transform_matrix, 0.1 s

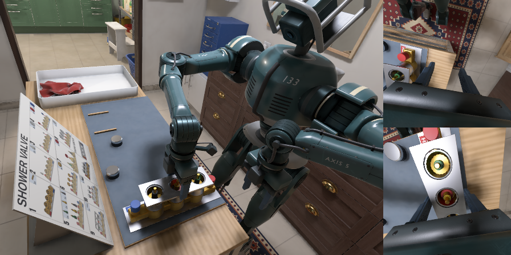R 473 51 105, 0 0 -100, 9 100 0, 75. L 325 211 156, -1 0 -100, 6 100 0, 59. Base. Camera 738 408 649, -50 -63 -59, -83 54 13
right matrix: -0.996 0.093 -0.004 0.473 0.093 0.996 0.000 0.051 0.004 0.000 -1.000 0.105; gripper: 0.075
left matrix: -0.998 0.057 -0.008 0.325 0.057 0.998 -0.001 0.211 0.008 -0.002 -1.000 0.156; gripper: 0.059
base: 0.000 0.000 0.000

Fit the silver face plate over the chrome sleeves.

right matrix: -0.996 0.093 -0.003 0.473 0.093 0.996 0.000 0.051 0.003 0.000 -1.000 0.101; gripper: 0.066
